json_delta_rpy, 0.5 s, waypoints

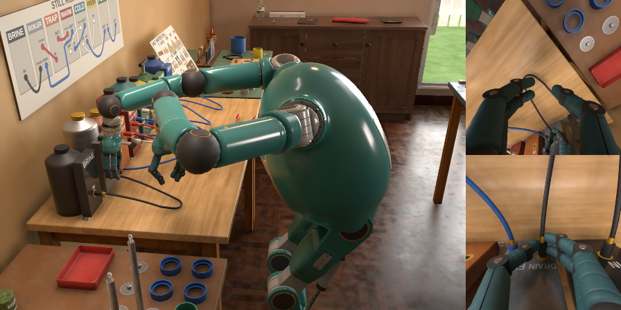R 632 39 70, 6 1 -100, 3 100 1, 7, tips 0 -14 145, 12 9 147, -12 11 146. L 418 195 149, 6 -6 -100, 75 66 0, 26, tips 0 22 146, 12 -21 147, -12 -21 147. Base. Camera 137 1363 821, 7 -89 -45, -100 -7 -2

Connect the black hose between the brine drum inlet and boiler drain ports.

{"right": {"position": {"x": 16.0, "y": -2.2, "z": 0.1}, "rotation": {"roll": -0.1, "pitch": -0.7, "yaw": -0.2}, "grip": 0.00, "thumb": {"thumb_x": 0.0, "thumb_y": 32.6, "thumb_z": -19.9}, "index": {"index_x": 0.0, "index_y": -27.0, "index_z": -16.0}, "middle": {"middle_x": 0.0, "middle_y": -26.8, "middle_z": -14.0}}, "left": {"position": {"x": 1.1, "y": -0.4, "z": 0.2}, "rotation": {"roll": 0.0, "pitch": 0.1, "yaw": 0.0}, "thumb": {"thumb_x": 0.0, "thumb_y": 0.9, "thumb_z": 0.2}, "index": {"index_x": 0.0, "index_y": -0.8, "index_z": -0.3}, "middle": {"middle_x": 0.0, "middle_y": -0.7, "middle_z": -0.3}}, "base": {"forward": 0.3, "left": 0.0, "turn_left": 0.0}}
